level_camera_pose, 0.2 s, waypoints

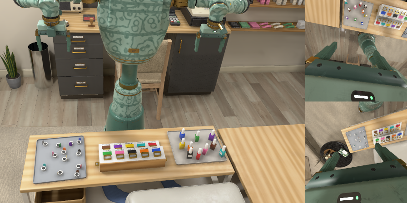R -369 703 1203, 0 100 -1, 99 1 13, 110. L 338 705 1316, 0 100 0, -99 0 -13, 110. Base. Camera 1268, 6 62 78, 100 -9 0
R408676551500600499599501513110 L584676579500600500401500487110 B500500500

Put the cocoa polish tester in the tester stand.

R408676551500600499599500513110 L585676579 B520491506
